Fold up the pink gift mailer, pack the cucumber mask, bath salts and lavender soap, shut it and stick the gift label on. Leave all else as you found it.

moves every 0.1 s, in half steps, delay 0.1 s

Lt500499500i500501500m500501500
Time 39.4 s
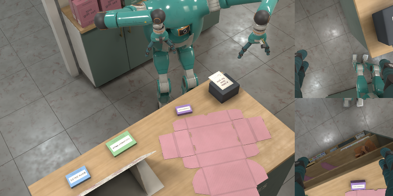C550 R493813588500600499599500517126t500425646i512574647m488574647e421770605 L614819580499600499401499484126t500575645i512426647m488426647e640774649

L500498500t500491500i500509500m500509500
Lt500488500i500512500m500512500
L500496500t500489500i500511500m500511500
Lt500492500i500511500m500511500
Lt500494500i500510500m500510500
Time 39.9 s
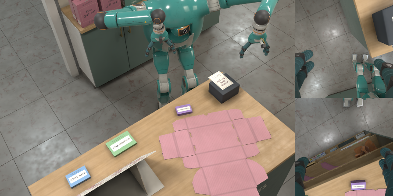C550 R493813588500600499599500516126t500425646i512574647m488574647e421770605 L614818580499600499401499484109t500564646i512438647m488438647e640774649

Lt500494500i500504500m500504500
Lt500494500i500504500m500504500
Lt500501500i500503500m500503500
R500496500 L500496500i500501500m500501500
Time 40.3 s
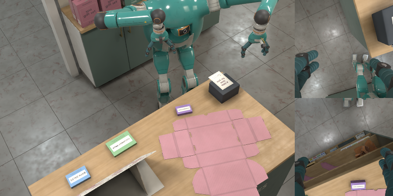C550 R493813588500600499599500516126t500425646i512574647m488574647e421770605 L614818580499600499401499484093t500556646i512446647m488446647e640774649

R500484502e501510489 L500482500t500498500i500501500m500501500e505504497
R499464504498500500500e504508483 L499462502498500499500t500491500i500506500m500506500e507498494
R499450502e505492488 L499450502t500498500i500501500m500501500e503484497
R499442502498500499500e509482494 L499440502498500500500t500496500i500503500m500503500e497474497
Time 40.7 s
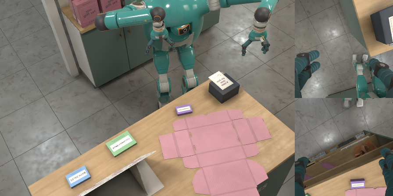C550 R493809588500600498599500517126t500425646i512574647m488574647e422771603 L614814580500600498401500484088t500554646i512449647m488449647e640774648

R499440502e510478499 L500438502498500500500t500501500i500497500m500497500e494470500
R500456502498500500500e507476504 L500456502e495472503
R500464500e508476506 L500464502e492470502
R500466500e507476511 L500464500e489470505
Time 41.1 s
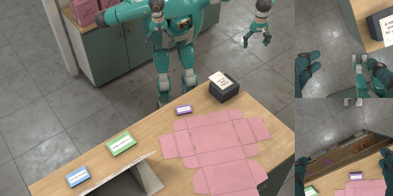C550 R493797589501600497599500516126t500425646i512574647m488574647e424767603 L614801581500600497401499484086t500552646i512449647m488449647e639768648

R500468500e509480512 L500468500e486472501
R501472498502500500500e510484516 L499474496e480474503
R500490494504500501500e512496515 L500494494504500501500e477484500
R500508492504500501500e509514504 L500512494e484502494
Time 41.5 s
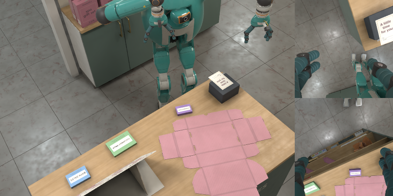C550 R493789589501600497599500516126t500425646i512574647m488574647e426762606 L614793581500600497401499484088t500553646i512448647m488448647e636761649

R500514494e505518495 L501518496
L501510498502500500500
hold
hold
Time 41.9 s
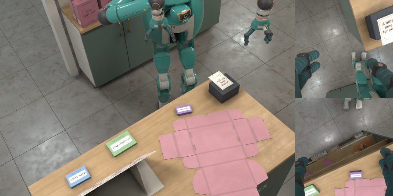C550 R493791587500600500599500516126t500425646i512574647m488574647e427764606 L614797580499600500401499484088t500553646i512448647m488448647e634763648

hold
B501498501
L500498498 B503495503
B505492504
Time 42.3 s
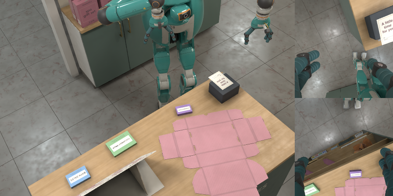C550 R493790588500600499599500517126t500425646i512574647m488574647e427764606 L614795580499600500401499484088t500553646i512448647m488448647e634762648

B507489506
B509486507
B511483509
B513479511
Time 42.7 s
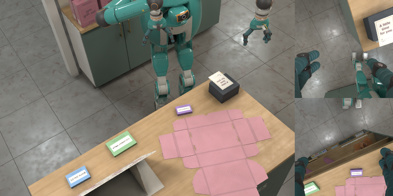C550 R491790584500600499598500518126t500425646i512574647m488574647e424764600 L612795578499600500402499482088t500553646i512448647m488448647e630762646

B515477512
B516475513
B517473515
B519470516
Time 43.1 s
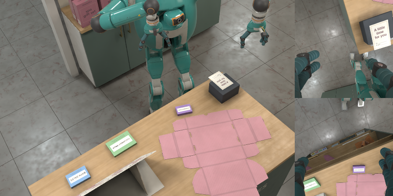C550 R487790576500600499598500521126t500425646i512574647m488574647e419764589 L608795574499600499402499479088t500553646i512448647m488448647e624762642

B520468517
B521467518
B522466518
B523464519
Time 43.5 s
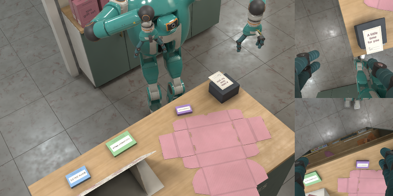C550 R481790564500600499597500526126t500425646i512574647m488574647e412764574 L602795568499600499403499474088t500553646i512448647m488448647e614762637

B524463520
B525463520
B525462520
B525461521
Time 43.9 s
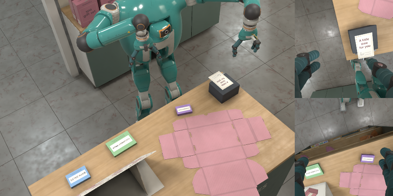C550 R474790548500600499595500533126t500425646i512574647m488574647e406764555 L595795560500600499405499468088t500553646i512448647m488448647e603762630

B525461521
B525462520
B524462520
B524463520
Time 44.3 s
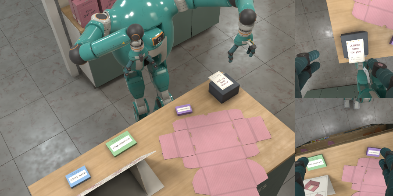C550 R469790534500600499593500538126t500425646i512574647m488574647e400764534 L589795553500600499407499462088t500553646i512448647m488448647e592762622

B523465519
B522466518
B521467518
B520469517
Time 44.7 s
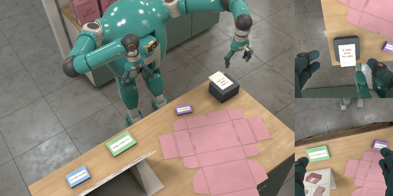C550 R465790516501600499590500544126t500425646i512574647m488574647e396764515 L583795543500600499410499456088t500553646i512448647m488448647e583762614

B519471515
B517473514
B516475513
B514478512
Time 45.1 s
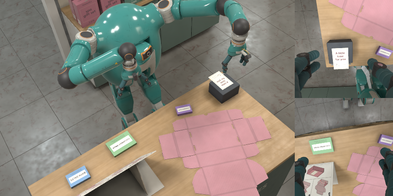C550 R462790504501600499588500548126t500425646i512574647m488574647e394764499 L579795536500600499412499452088t500553646i512448647m488448647e575762607

B512481511
B510484509
B509486507
B507489505
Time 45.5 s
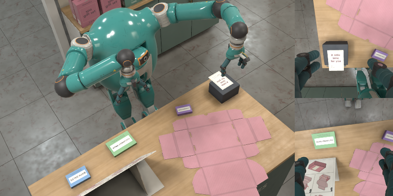C550 R461790495501600499586500551126t500425646i512574647m488574647e392764488 L576795532500600499414499449088t500553646i512448647m488448647e570762602

B504493504
B502496502
hold
hold
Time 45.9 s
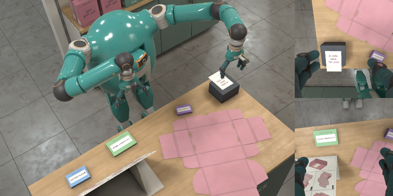C550 R460790492501600499585500552126t500425646i512574647m488574647e392764484 L575795529500600499415499448088t500553646i512448647m488448647e568762600

hold
hold
hold
L498500499
L493500498499496502500
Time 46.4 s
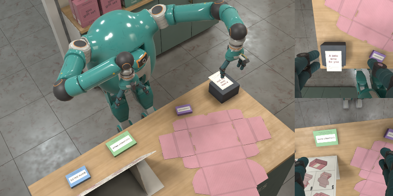C550 R460790492501600499585500552126t500425646i512574647m488574647e392764484 L575795530500600499414499448088t500553646i512448647m488448647e568762600

L488502495495494505500
L483504492494492508500
L479504489494488510500e500494506
L472504488493484512500e500492508
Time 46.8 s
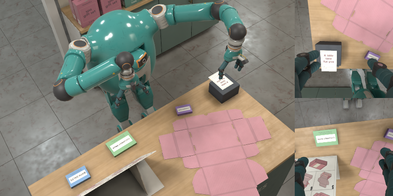C550 R460790492501600499585500552126t500425646i512574647m488574647e392764484 L572796528495600496417494444088t500553646i512448647m488448647e569762601

L466504486491482515500e502498510
L459506486492478518500e503498512
L455506485493474522500e502496516
L449500484492472525500e502496516
